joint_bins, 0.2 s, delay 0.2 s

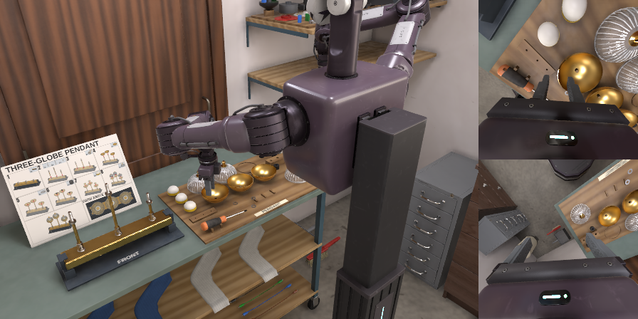R joints -23 129 23 109 -76 32 156, 424 -370 364, -7 -3 -100, 48 88 -6, 110. L joints 73 25 -93 71 -75 -11 -2, 531 128 96, 0 0 -100, 67 -74 0, 36. Torso joints 856. Base. Camera -572 752 933, 72 -50 -49, -59 -81 -4

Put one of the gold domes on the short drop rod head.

128 128 128 128 128 128 128 255 123 125 126 121 134 127 124 46 128 128 128 128
